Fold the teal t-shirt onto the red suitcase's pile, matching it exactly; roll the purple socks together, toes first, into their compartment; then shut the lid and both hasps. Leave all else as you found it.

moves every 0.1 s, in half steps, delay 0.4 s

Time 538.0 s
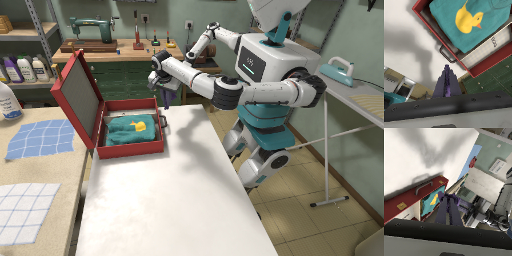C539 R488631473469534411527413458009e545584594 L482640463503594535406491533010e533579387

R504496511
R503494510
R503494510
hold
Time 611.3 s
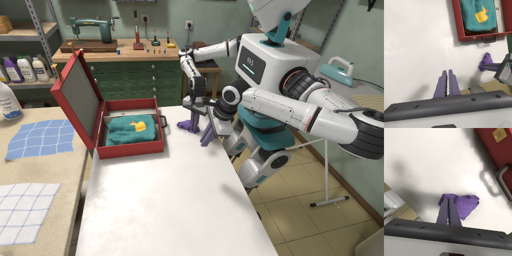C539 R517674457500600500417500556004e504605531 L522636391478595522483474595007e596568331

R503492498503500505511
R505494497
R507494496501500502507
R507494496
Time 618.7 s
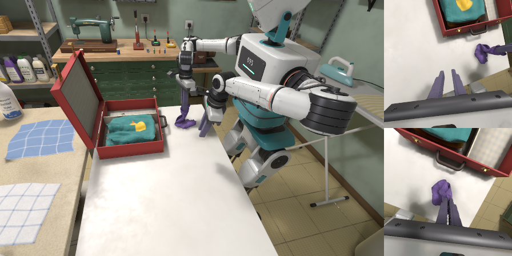C539 R503656479502600494458506591005e509596556 L521641414484597519494479598027e576560340

R492516526493516495500 L497516555499506498500
R495518524494512497500 L496516558499506498500
R495520524494512497500 L497518559500506500500e451494551
R496520521494510497500 L498518561498504501504
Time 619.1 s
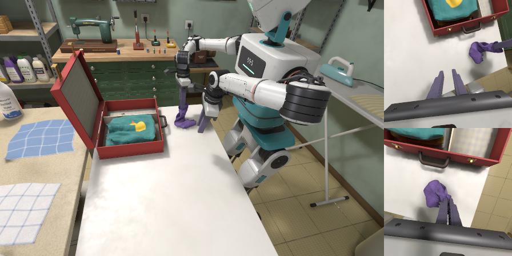C539 R500660487503599488474513596005e515597567 L521644424485597519497480598030e566559346

R495520519494510497500 L497518564498504501500
R495522519494510497500 L495518567499506498500
R496522516494510497500 L495520567499506498500
R496522514494510497500 L497518564500504500500
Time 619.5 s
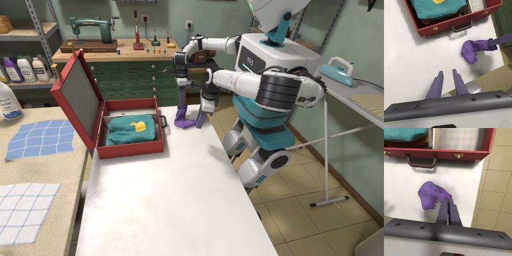C539 R499664492504598482484518597005e521598574 L520648437487597519501481598034e554558356

R498514508 L500512539
L498504513500502500500
L500500500
hold
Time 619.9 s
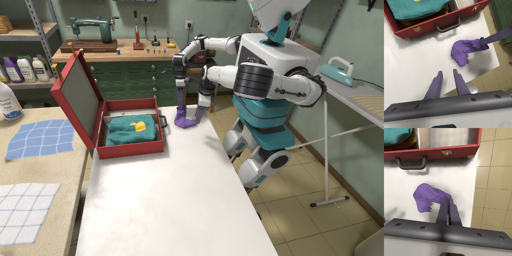C539 R498669496505597477492523597005e526599579 L519652452489598518505483598034e544559369

hold
hold
R501500502492502498490 L497502511497500499500
R501502502484502496500 L493504525496500498503
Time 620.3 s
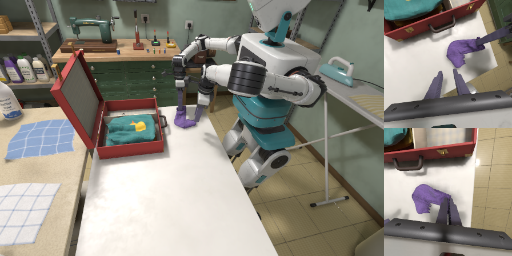C539 R498670496505597476494524597005e527599580 L519653455489598518506483598034e541560374

R499504503481502495500 L495506531494500497500
R499502503481502495500 L496508530494500497500
R501500502481504495500 L495510528494500497500
R501500502481504495500 L494512526495500499500
R501502502481502495500 L494512526495500499500
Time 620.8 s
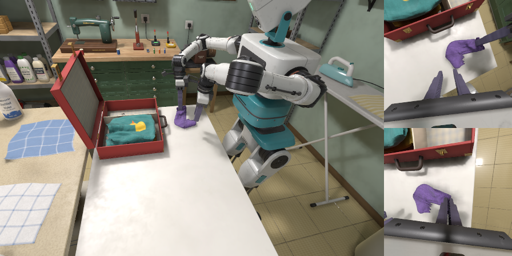C539 R498670497507595470495530595005e529599582 L518653458490598517506484599034e539561377

R501502502481502495500 L493512525494500497500
R499500503481502495500 L496514525494502497500
R499500503483502494500 L495514524495502499500
R499500503489502497500 L495514524495500499500
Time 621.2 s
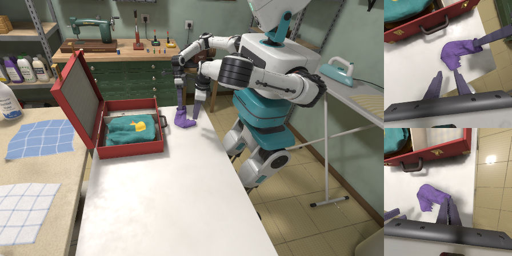C539 R498670497510590457498543590004e535598586 L517655464492599512505489599037e535562387

L497516523494500497500
L496518521492500498500
L494520522492500498500
L494522522491502496500
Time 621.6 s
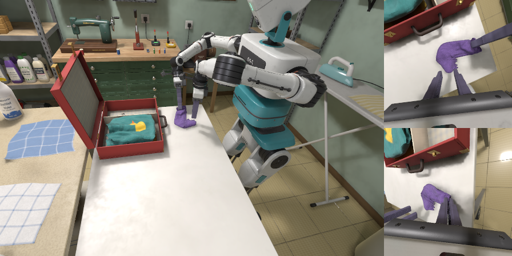C539 R498670498513583445502555583004e539597589 L516658469494600507506494600037e533564396

L496524521491502496500
L496524516490502499500
L497522511490502499500
L500520504495500499500
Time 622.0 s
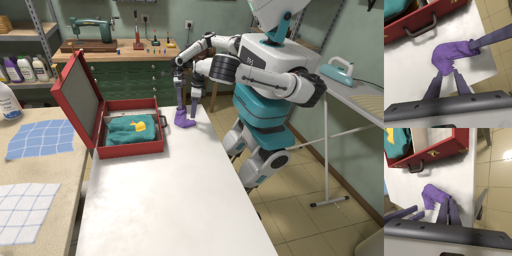C539 R498670498512582444502556583004e539597589 L515662474496600501506499600037e531567405

L500520500
L499518498
L500516500
L498516501
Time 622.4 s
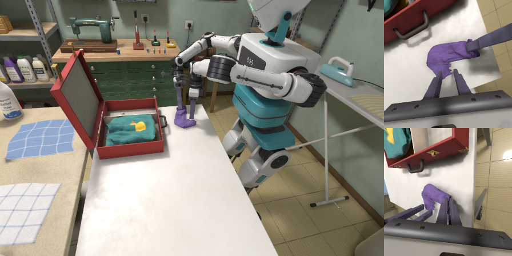C539 R498671498512582444502556583004e539597589 L514667478499600493507507599037e531572415

L500516500
L500514500e498520497
L501512502e498524492
L500508500
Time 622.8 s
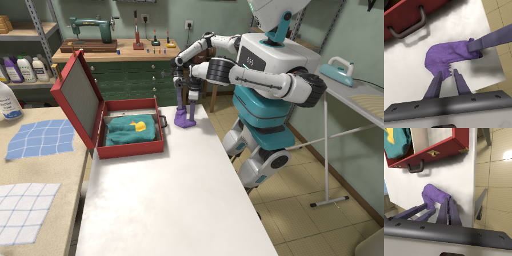C539 R498670498512582444502556583004e539597589 L514671478499600493507507599037e531574416

hold
hold
hold
hold
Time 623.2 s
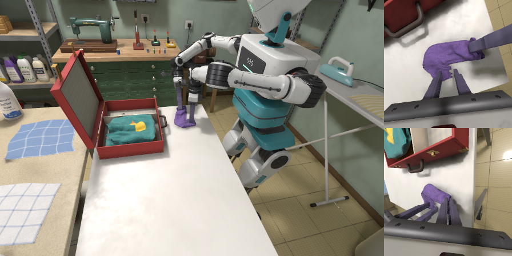C539 R498671498512582444502556583004e539597589 L514674478499600493507507599037e531578415

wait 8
L500504500500500500500
L500506500497500499500
Le499526494
Re499502498 Le496550481
Le499562478
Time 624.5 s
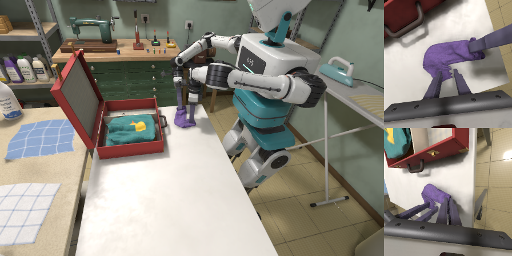C539 R498670498512582444502556583004e539597589 L514674478499600492507508599037e531578415

Le501560478
Re497496499 L500504500502500499497e504562484
L499504498500500500500e506552490
L501504497498500501500
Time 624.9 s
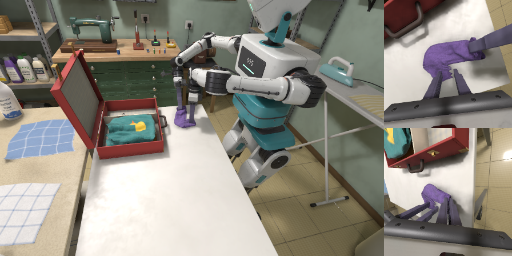C539 R498670498512582444502556583004e539597589 L514674478499600491507509599037e530583415

hold
L500504500
L500504500500500500496
hold
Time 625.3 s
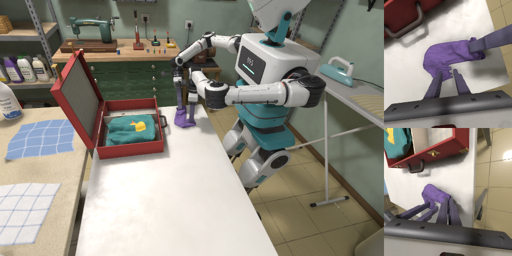C539 R498670498512582444502556583004e539596589 L514674477499600490507510599034e531595412

L500504500500500500496
hold
L501504497502500499496
hold
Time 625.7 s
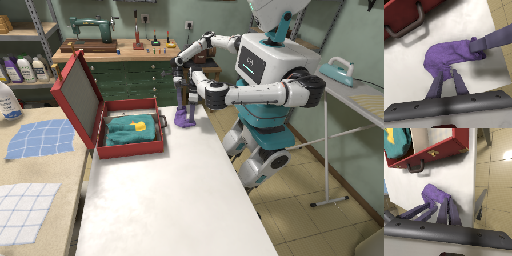C539 R498670498512582444502556583004e539597589 L514674477499599489507511599030e531596412

L501504497502500499496
L500504496
L499504494500500500496
L500502493
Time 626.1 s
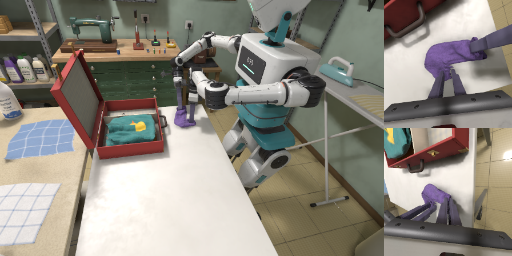C539 R498670498512582444502556583004e539597589 L514674477499599489507511599022e531596412

L500502493500500500496
L499502491
L498502492500500500497
L498502492
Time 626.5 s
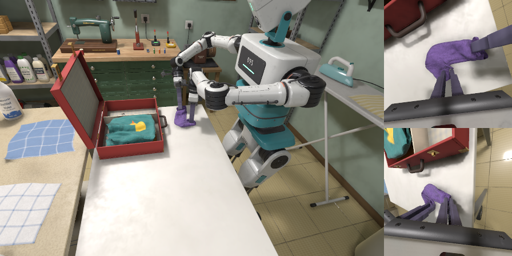C539 R498670498512582444502556583004e539597589 L514674476499599489507511599015e531596411

L499502494502500499497
L499502494
L501502497499500498500
hold
